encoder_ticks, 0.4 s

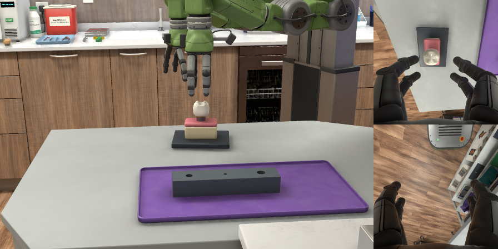R joints -9 -59 95 77 119 149 38, 357 -153 108, 0 0 -100, 0 100 0, 126, tips 18 -74 147, 18 74 147, -18 74 147, -18 -74 147. L joints 5 -19 96 37 64 -152 -63, 490 230 155, 0 0 -100, 53 85 0, 63, tips 18 40 146, 18 -40 147, -18 -39 147, -18 39 146. Torso joints 767. Base. Camera 1073 1292 449, -43 -85 -31, -89 46 -1
1943,1377,3133,2920,3402,3743,2483,126,18,-74,147,18,74,147,-18,74,147,-18,-74,147,2101,1833,3144,2469,2772,317,1332,63,18,40,146,18,-40,147,-18,-39,147,-18,39,146,767,0,0,2048

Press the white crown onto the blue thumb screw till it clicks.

1943,1375,3134,2923,3402,3743,2483,126,18,-74,147,18,74,147,-18,74,147,-18,-74,147,2144,1970,3142,2359,2840,240,1357,69,18,42,146,18,-43,147,-18,-43,147,-18,43,146,767,0,0,2048
